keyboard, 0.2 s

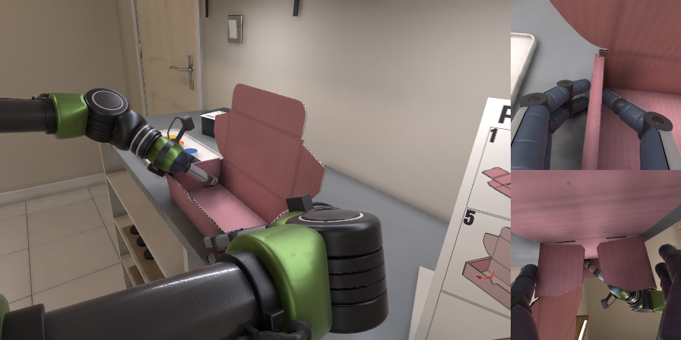R 17 277 370, -49 53 69, -81 0 -58, 126, tips 0 -78 143, 12 79 144, -12 79 144. L -85 290 573, 62 63 47, 60 0 -80, 10, tips 0 13 143, 12 -14 145, -12 -15 145. Base. Camera 313, 2 42 91, 100 -5 0

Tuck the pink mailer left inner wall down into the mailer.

R> w1 L> d1 r4 w2 j1 z16 thumb 0 8 2 index 0 -6 1 middle 0 -6 1
